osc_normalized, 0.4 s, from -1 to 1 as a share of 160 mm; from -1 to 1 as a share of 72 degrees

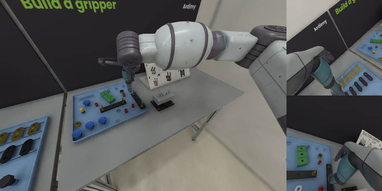R 688 -65 127, 1 1 -100, 98 -22 1, 35, tips 21 20 153, 21 96 154, 8 54 93. L 506 547 357, 0 0 -100, -100 0 0, 119, tips 21 14 152, 30 -130 154, 6 -130 154. Base. Head -15 42. Camera 237 -22 446, 72 -19 -67, -26 -97 0

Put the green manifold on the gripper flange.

[0.136, 0.349, -0.079, -0.001, -0.001, -0.229, 0.41, 0.000, 0.000, 0.000, 0.000, 0.000, 0.000, 0.000, 0.000, 0.000, 0.000, 0.000, 0.000, 0.000, 0.000, 0.000, -1.00, 0.000, 0.000, 0.000, 0.000, 0.000, 0.000, 0.000, 0.000, 0.000, 0.000, 0.000, 0.000, 0.000, 0.000]
